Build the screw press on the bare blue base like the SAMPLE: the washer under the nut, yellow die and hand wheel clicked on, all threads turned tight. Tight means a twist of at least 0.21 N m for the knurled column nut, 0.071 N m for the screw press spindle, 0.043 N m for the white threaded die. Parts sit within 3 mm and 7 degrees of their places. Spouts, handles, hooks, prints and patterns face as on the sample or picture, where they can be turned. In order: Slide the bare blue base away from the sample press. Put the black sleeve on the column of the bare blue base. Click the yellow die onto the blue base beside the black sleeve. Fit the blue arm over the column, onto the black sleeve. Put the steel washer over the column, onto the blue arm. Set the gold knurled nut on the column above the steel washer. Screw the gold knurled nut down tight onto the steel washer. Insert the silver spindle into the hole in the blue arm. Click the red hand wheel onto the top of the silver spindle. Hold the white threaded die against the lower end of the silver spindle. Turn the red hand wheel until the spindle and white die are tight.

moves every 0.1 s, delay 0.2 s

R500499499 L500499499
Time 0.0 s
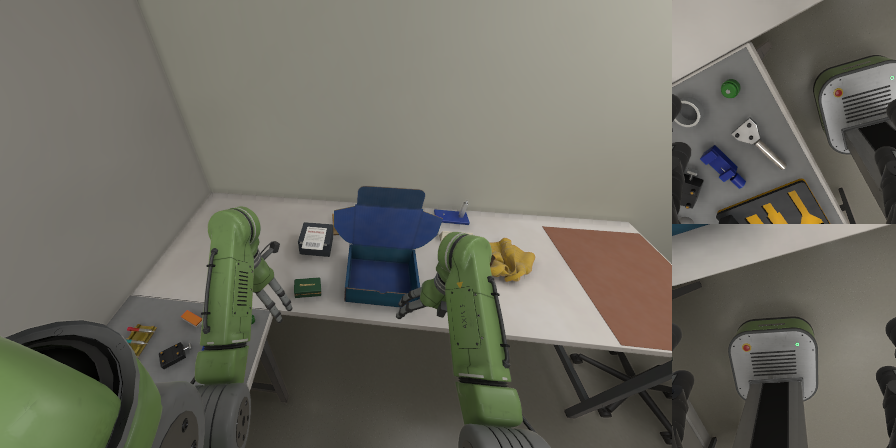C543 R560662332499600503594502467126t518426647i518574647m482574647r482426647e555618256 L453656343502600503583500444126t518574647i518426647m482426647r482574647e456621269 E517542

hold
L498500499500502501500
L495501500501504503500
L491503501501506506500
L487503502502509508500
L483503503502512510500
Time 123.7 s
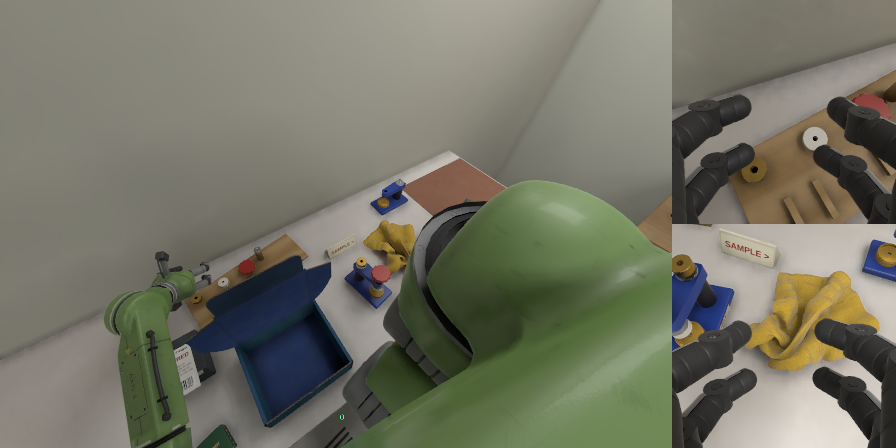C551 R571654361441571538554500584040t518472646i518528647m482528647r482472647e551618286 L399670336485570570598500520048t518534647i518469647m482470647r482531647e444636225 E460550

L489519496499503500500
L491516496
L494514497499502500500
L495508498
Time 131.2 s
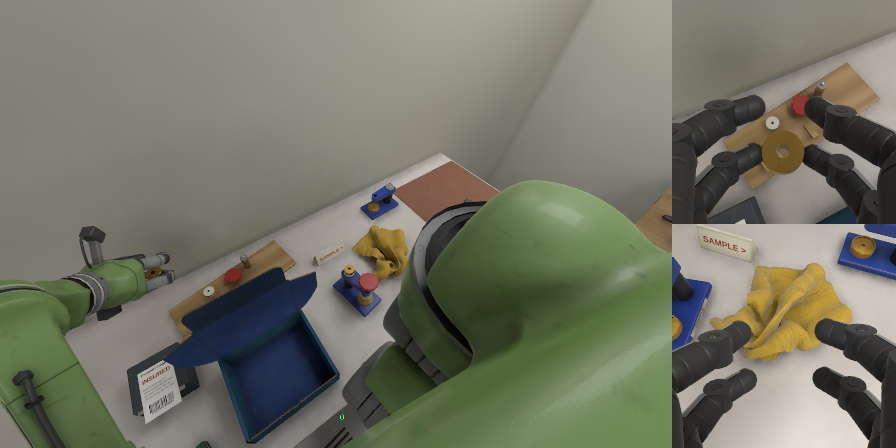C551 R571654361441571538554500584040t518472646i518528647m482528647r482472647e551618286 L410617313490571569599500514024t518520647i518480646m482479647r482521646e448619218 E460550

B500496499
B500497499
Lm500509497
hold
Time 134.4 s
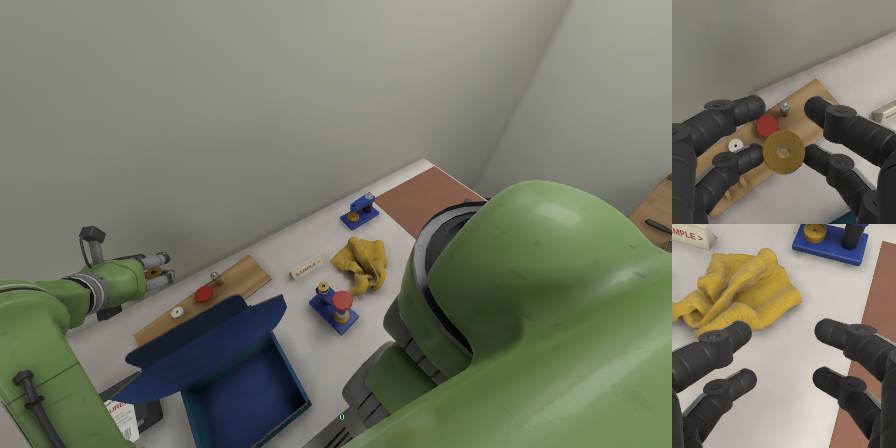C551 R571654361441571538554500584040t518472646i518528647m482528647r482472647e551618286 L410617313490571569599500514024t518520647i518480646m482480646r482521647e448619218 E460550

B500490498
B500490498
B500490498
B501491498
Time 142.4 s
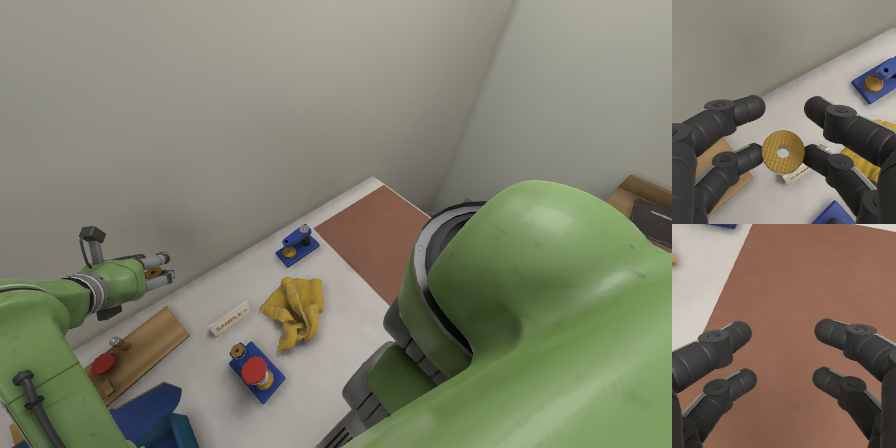C551 R571654361441571538554500584040t518472646i518528647m482528647r482472647e551618286 L410617313490571569599500514024t518520647i518480646m482479646r482520647e448619217 E460550

B501493499
B500494499
B500496500
hold
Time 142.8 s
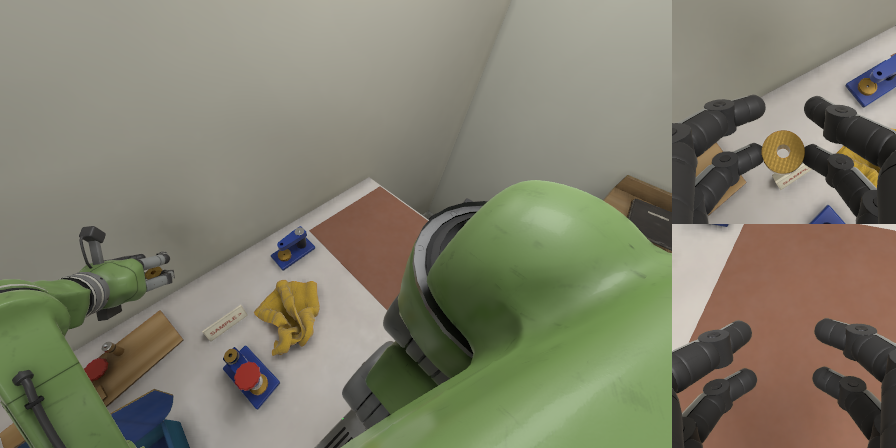C551 R571654361441571538554500584040t518472646i518528647m482528647r482472647e551618286 L410617313490571569599500514024t518520647i518480646m482479646r482520647e448619217 E460550

B500499500
Lm500514496
B500497499
B500495499
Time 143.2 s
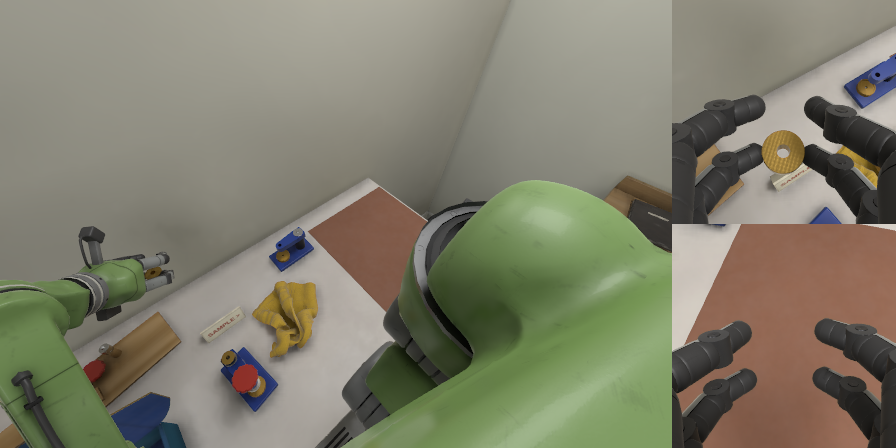C551 R571654361441571538554500584040t518472646i518528647m482528647r482472647e551618286 L410617313490571569599500514024t518520647i518480646m482479646r482520647e448619217 E460550

B500494499
Lr500487495 B500493499
B500491498
B500490498
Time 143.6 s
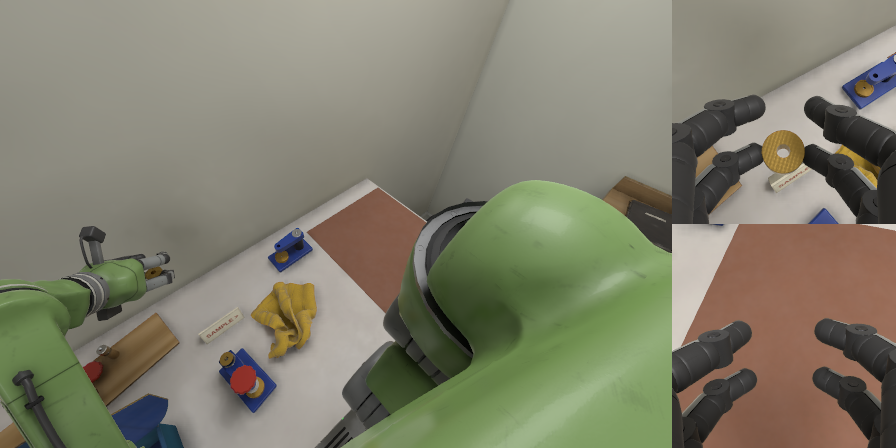C551 R571654361441571538555500584040t518472646i518528647m482528647r482472647e551618286 L410618313490571569599500514024t518520647i518480646m482479647r482520647e448619217 E460550

B501490498
B501490498
B500490498
B500490498
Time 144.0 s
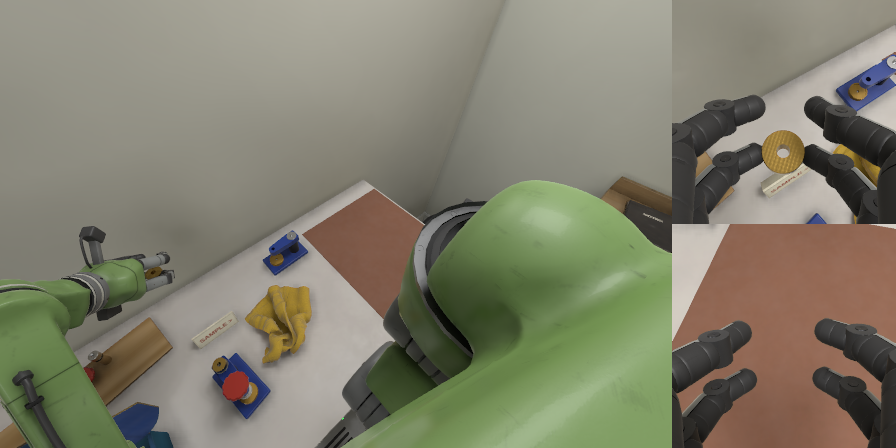C551 R571654361441571539554500584040t518472646i518528647m482528647r482472647e551618286 L410617313490571569599500514024t518520647i518480646m482479647r482520646e448619218 E460550

Lr500487496 B500490498
B500491499
B500492499
B501494499
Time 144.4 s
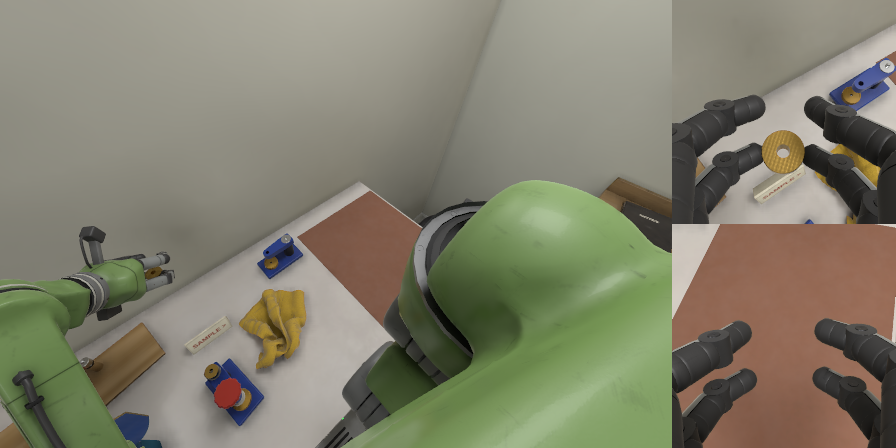C551 R571654361441571538554500584040t518472646i518528647m482528647r482472647e551618286 L410617313490571569599500514024t518520647i518480646m482479647r482520646e448619217 E460550

B501495499
B500496499
hold
hold
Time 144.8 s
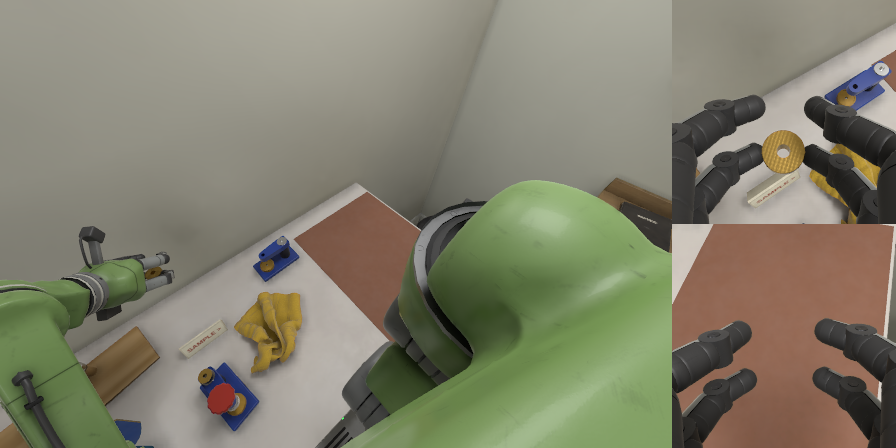C551 R571654361441571538554500584040t518472646i518528647m482528647r482472647e551618286 L410617313490571569599500514024t518520647i518480646m482480647r482520647e448619217 E460550

B500499500
hold
B500497499
B500496499
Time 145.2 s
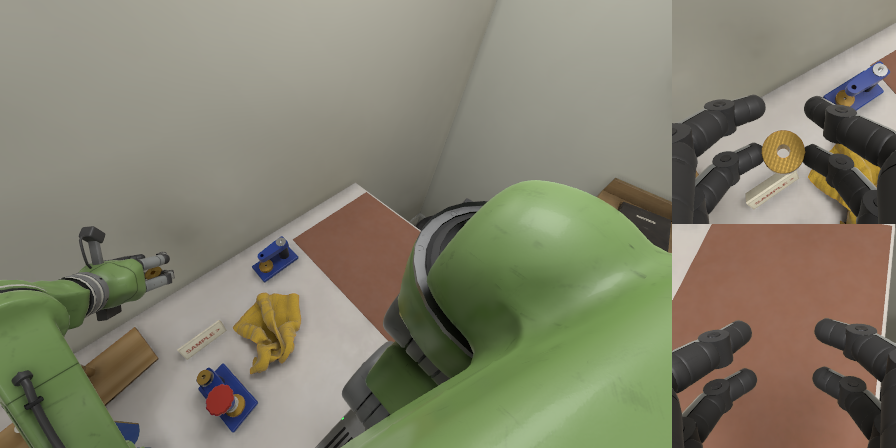C551 R571654361441571539554500584040t518472646i518528647m482528647r482472647e551618286 L410617313490571569599500514024t518520647i518480646m482480647r482520647e448619217 E460550

B500494499
B501493499
B501492499
B500492499
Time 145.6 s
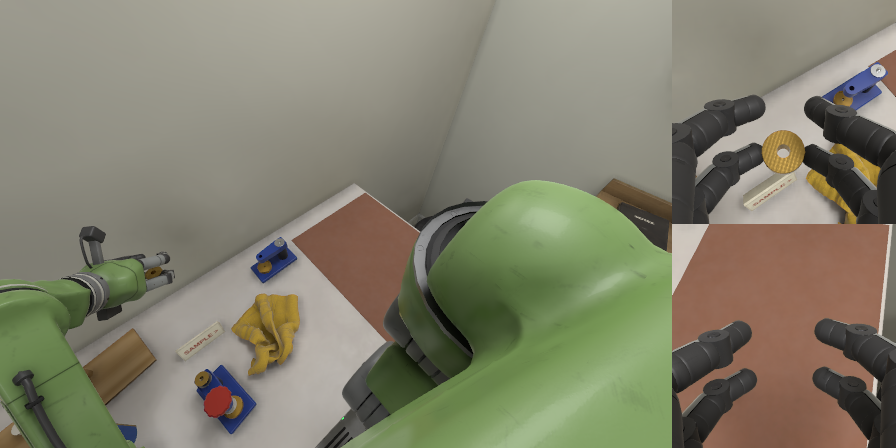C551 R571654361441571539554500584040t518472646i518528647m482528647r482472647e551618286 L410618313490571569599500514024t518520647i518480646m482480647r482520647e449619218 E460550

B500491498
B500490498
B500489498
B500488498
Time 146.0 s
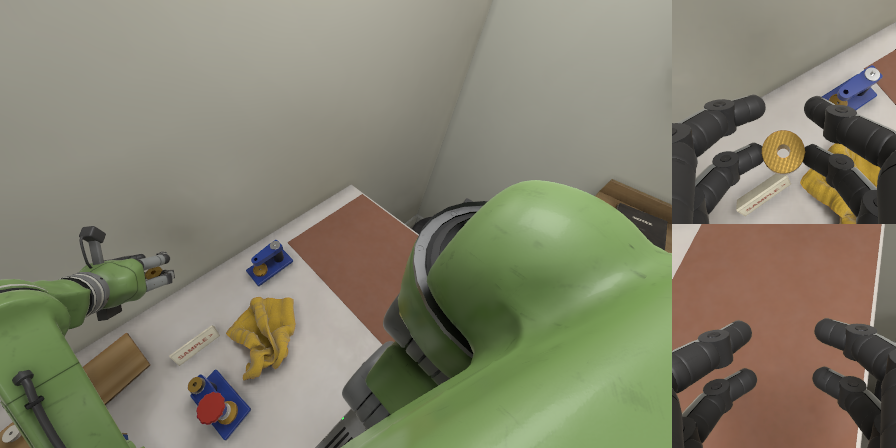C551 R571654361441571538554500584040t518472646i518528647m482528647r482472647e551618286 L410618313490571569599500514024t518520647i518480646m482480647r482520647e449619217 E460550

B501487497
B501486497
B500485497
B500485498
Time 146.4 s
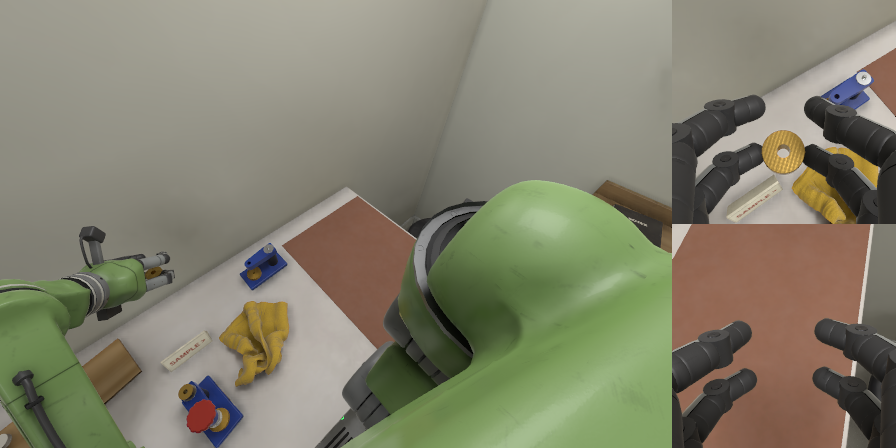C551 R571654361441571539554500584040t518472646i518528647m482528647r482472647e551618287 L410617313490571569599500514024t518520647i518480646m482480647r482520647e449619218 E460550

B501485497
B501484497
Lm500515495 B500483497
B500483497
